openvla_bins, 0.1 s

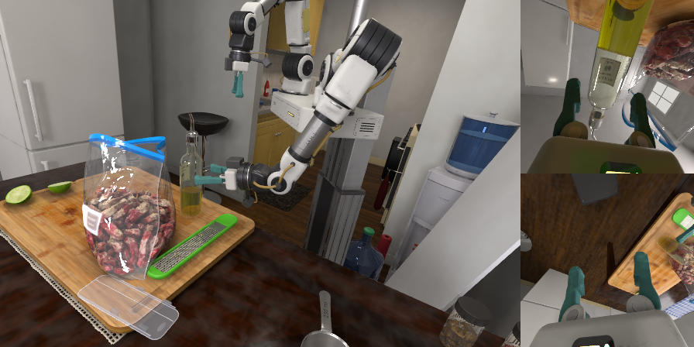R -74 -264 864, -12 91 39, 23 41 -88, 72. L -134 2 682, -96 -5 28, -28 35 -90, 72. Camera 432, 12 -91 -39

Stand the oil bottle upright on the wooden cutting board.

128 128 128 128 128 128 255 142 124 122 128 128 128 255
